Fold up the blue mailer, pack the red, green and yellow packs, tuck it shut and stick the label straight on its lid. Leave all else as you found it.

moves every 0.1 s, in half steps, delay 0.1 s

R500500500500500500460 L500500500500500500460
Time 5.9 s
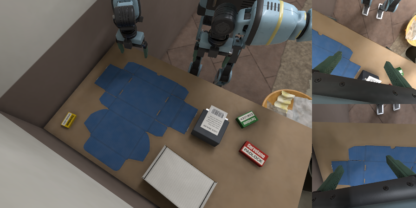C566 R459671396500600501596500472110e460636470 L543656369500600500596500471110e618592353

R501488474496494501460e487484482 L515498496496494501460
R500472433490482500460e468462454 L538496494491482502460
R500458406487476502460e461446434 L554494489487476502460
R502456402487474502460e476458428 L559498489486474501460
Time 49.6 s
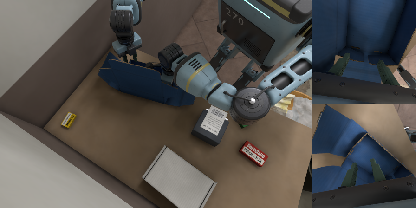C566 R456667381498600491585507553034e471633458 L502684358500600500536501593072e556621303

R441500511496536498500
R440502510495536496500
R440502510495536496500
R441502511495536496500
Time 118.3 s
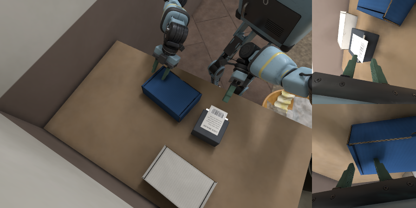C566 R487681371462586466578509438050e511652464 L560677333456553428527585545035e607609310

R498462501 L475518464
R502460499 L479508468
R502476499 L481504472
L482502473
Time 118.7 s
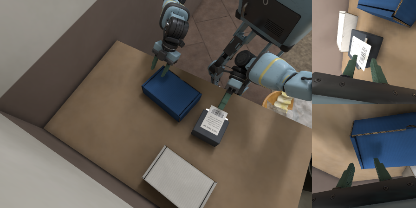C566 R487675371462587467577510438050e510650463 L555680325455553428528585545035e610609308

L490502483
R500500500 L498500494
L500500500
hold
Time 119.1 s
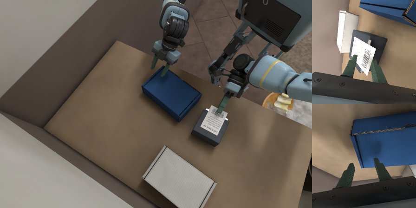C566 R487674371462587467577510438050e509649462 L553681322455553428528585545035e611608307

hold
hold
R496498498504486499486 L500500500500500500465
R490494497507470500500e483478508
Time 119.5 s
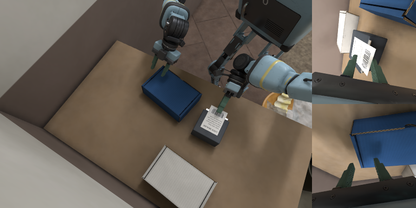C566 R487674371463587467578510439050e509649462 L553681322455553428528585545035e611608307

R486492495509464498500
R488494497510464497500 L500498500
R489492496510464497500 L501488502
R488492497509466498500 L504476505
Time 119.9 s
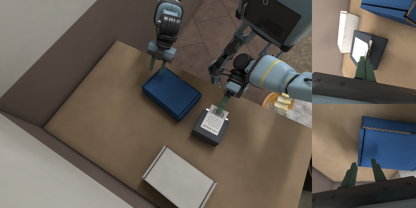C566 R485672370473590465592512462036e506645463 L553680322455553428528585545000e611608307

R488492497509466498500 L506454508
R489492498509466498500 L506438508e508456494
R489492496509464498500 L503426508e509448496
R488492497510464497500 L496424511e508450497
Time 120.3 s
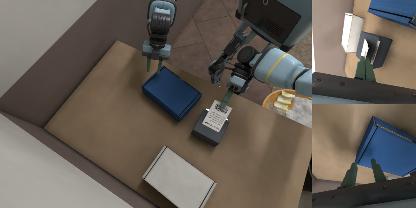C566 R482671369484592465598513488036e504640462 L554669324455553428528585545000e613602306

R489494498510466497500 L468444527500504500500e482466513
R489494498509466498500 L438470544500508500500
R486492498509464498500 L419492555500510500500
R486494498510464497500 L413504557500510500500
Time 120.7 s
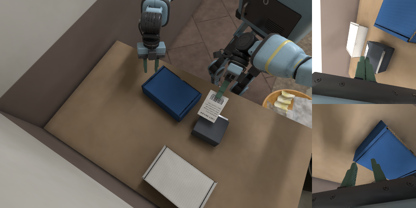C566 R480669369494595468598511515036e502635459 L545659330452553430529585544000e609595309

R489492498509466498500 L410506557500512500500
R489492498510466500500 L410506557500512500500
R487492500510464500500 L411506559500512500500e443508557
R487490500509464498500 L411506559500512500500e445508561
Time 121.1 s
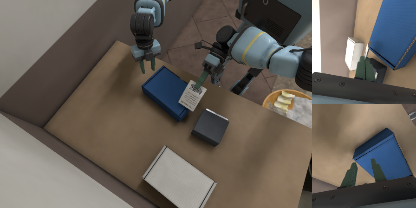C566 R477667368503597475591508541036e502630453 L526660343447553434533585541000e595598319

R486492501509466498500 L411506559500512500500e451512559
R486492501510466500500 L418506554500510500500e457516557
R486490498512464499500 L448504534e475510536
R487490500509468498500 L484500512501504502500
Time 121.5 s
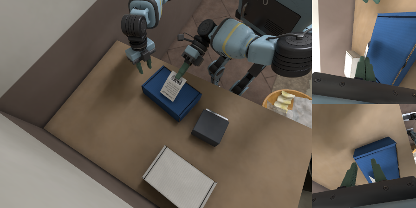C566 R474666368510598483577503564036e503624446 L508662355443553437536585539000e584600333

R494494499506480498500 L500500500
hold
hold
hold
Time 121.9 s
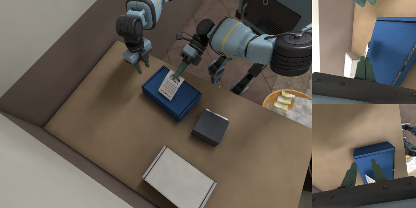C566 R473665368513598488569499573036e504620440 L507662355442553439536585539000e583601334

L500520497
L500538497
L504542502
L509534508
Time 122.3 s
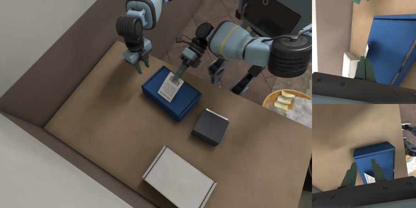C566 R473665368513598488569500573036e504620441 L507667355442553438536585539000e583603334

L511530512
R505502496 L512530513
R531510472 L511532512
R564518445 L510532510
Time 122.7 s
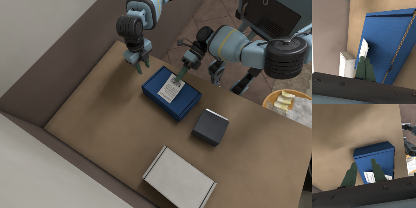C566 R474665367513598488569500572036e504620440 L510673357442553439536585539000e583608335

R580522433 L506528505
R580524433 L505524504
R575532439 L502516503
R562538449
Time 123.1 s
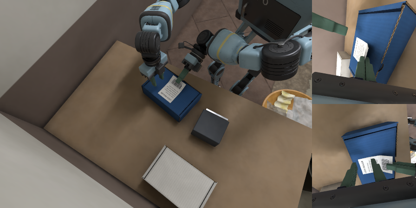C566 R490670353513598488569499573036e510623432 L511679359442553439536585539000e582612337

R543546463498498501500e527512472
R523548478e520512483
R508544491e513514490
R505538496e509514496
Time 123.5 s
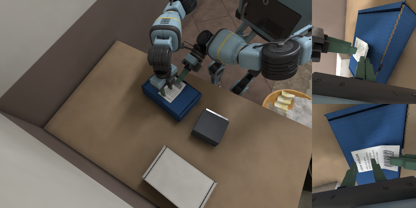C566 R498680346513598488568500573036e516626426 L511679359442553438536585539000e582612337

R500520500e503508498
Re500504500
L501500502500500500500
hold
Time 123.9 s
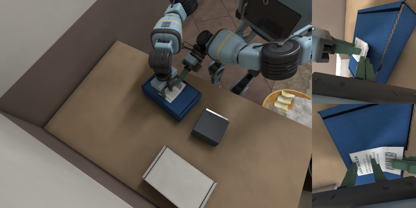C566 R499682346513598488568500573036e517627425 L511680359442553438536585539000e582612337

L501500502500500500515
hold
hold
L501498502
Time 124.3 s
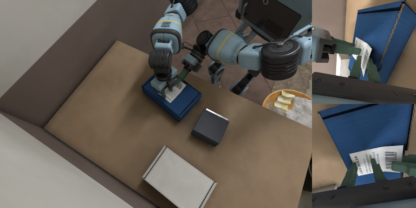C566 R499682346513598488568500573036e517627425 L511680359442553438536585539015e582612337

L502496503
L508490507
L515484516
L522474523
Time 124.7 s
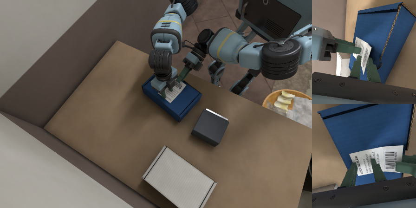C566 R499682346513598488568500573036e517627425 L513678360442553438536585539015e582612337

L530468527
L546464515e501466492
R500506500 L564464499e507446482
R500492500 L577464480e519446468
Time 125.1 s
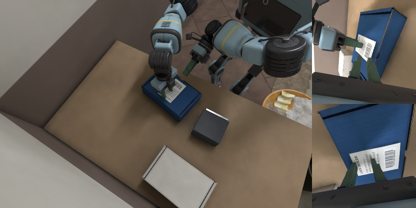C566 R499682346513598488568500573036e517627425 L521671364442553439536585539015e582607337

R502476503 L582466469e525444464
R521474522 L576472468e524444472
R543488545 L567476473e524456475
R547502553 L555480477
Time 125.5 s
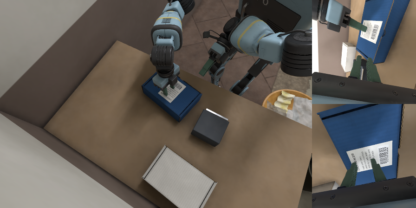C566 R502678349512598488568500573036e515628428 L538664359441553439536585538015e586595330

R529522533 L532490486
R510530510
R500506500
R495478496
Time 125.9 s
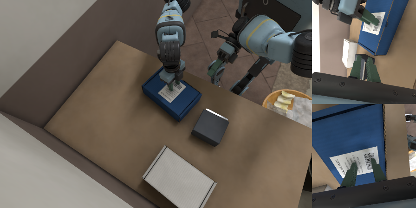C566 R507682355512598488568500573036e511635437 L543662356442553438536585539015e590591326

R481474482
R473494470
R480518477
R492536493
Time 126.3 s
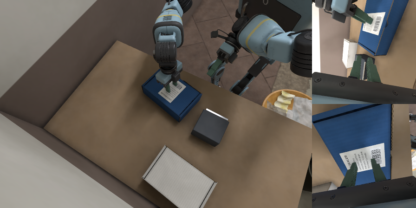C566 R503679351513598488568500573036e513631433 L543662356442553438536585539015e590591327

R498528501
L500500500
hold
hold
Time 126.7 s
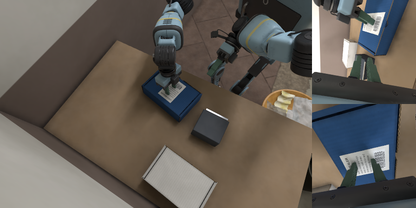C566 R503682351512598487568501573036e514632432 L543662357442553438536585539015e590591326

hold
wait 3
R501488502502500499534 L499500498500500500540
R498466504 L499500498500500500540
R490438513 L499498498500500500540
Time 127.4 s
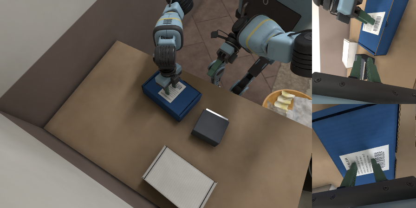C566 R503682351512598488568500573044e514632432 L543662356442553438536585539020e590592326

R480428527 L500498500500500500535
R468434544
R457452557
R451460564
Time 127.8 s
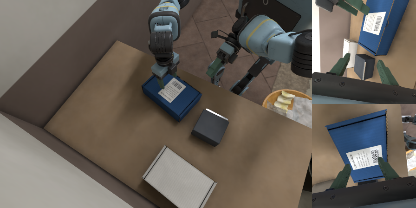C566 R499668356512598488568500573070e509627436 L543662356442553438536585539070e590591326

R452462566
R452464566e471482554
R457468562502502499500
R471480539
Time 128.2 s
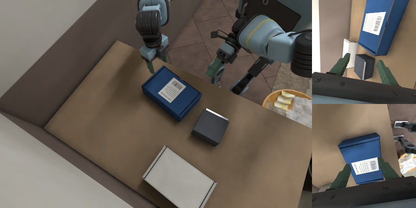C566 R488659370512598488568501573070e502624448 L543662356442553438536585539070e590591326

hold
R500500500
hold
hold
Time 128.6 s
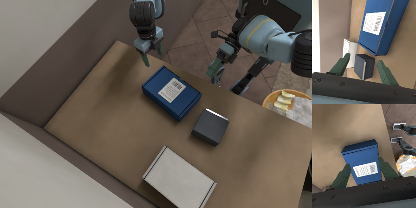C566 R485657375513598488569500573070e500623452 L543662356442553438536585539070e590591326

hold
hold
hold
hold
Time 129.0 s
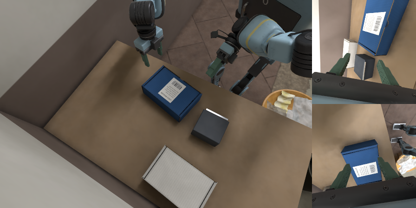C566 R484657375513598488569500573070e500623452 L543662356442553438536585539070e590591326

hold
hold
hold
hold
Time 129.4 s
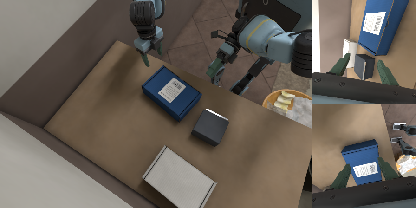C566 R485657375513598488569500573070e500623452 L543662356442553438536585539070e590591326

done
